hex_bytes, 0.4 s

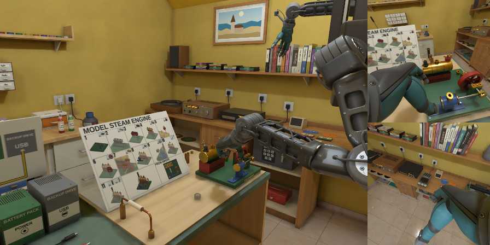R 535 -57 1550, -49 87 -2, 59 34 73, 96, tips 15 -12 123, 21 106 124, 4 106 125, -13 107 122. L 188 373 954, 25 89 38, 83 0 -56, 42, tips 15 -7 125, 15 -84 125, 6 -44 74, -10 -40 66. Base. Camera 503, 0 24 97, 100 -1 0

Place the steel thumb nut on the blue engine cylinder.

8008008008008008000008008008008008008008008008008008008003E969F71A8184EC7BDADF8017E880180081E8018097F67F8800803815800800800
